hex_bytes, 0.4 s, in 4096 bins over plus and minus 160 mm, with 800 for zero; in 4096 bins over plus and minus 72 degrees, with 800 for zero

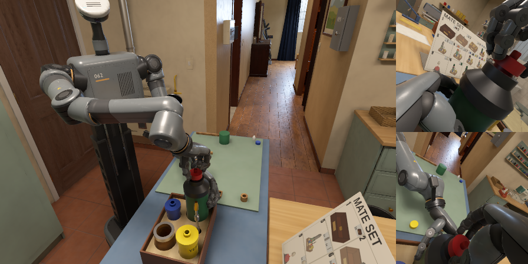R -28 425 549, 0 100 0, 67 0 75, 41, tips 17 22 124, 26 79 125, 6 80 125, -13 41 66. L -22 549 557, -43 34 -83, -89 -1 46, 72, tips 17 -5 125, 28 -93 125, 6 -93 125, -14 -43 56. Base. Camera 663, -2 46 89, 100 4 0

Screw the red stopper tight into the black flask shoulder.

81D80C8028047FD706C958138987CF7F47A17F38007A17E78037FC7DC800800800800800800689800800800800800800800800800800800800800800800
